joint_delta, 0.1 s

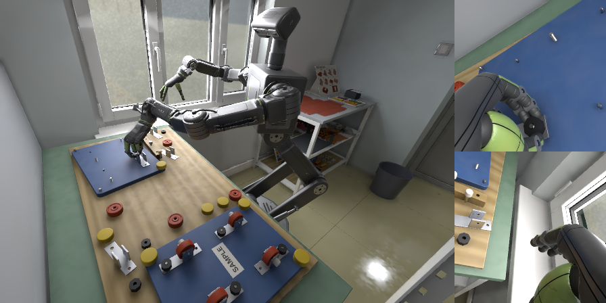R joints 52 72 -41 113 68 -73 27, 480 -337 175, -1 0 -100, 99 16 -1, 96, tips 15 -12 123, 21 106 124, 4 106 125, -13 107 122, -28 104 102. L joints 73 2 -81 56 35 -94 101, 620 52 45, 1 0 -100, -67 -74 -1, 17, tips 14 -31 124, 24 -62 125, 6 -64 125, -9 -40 63, -21 -39 57. Torso joints 341. Base. Camera 364 882 565, -16 -84 -52, -99 14 8

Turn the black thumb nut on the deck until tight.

R501500500500500499501500t500500500i500500500r500500500l500500500 L507551476578515555434484t506465484i497517494m499520491r500500498l501499498 B500500500
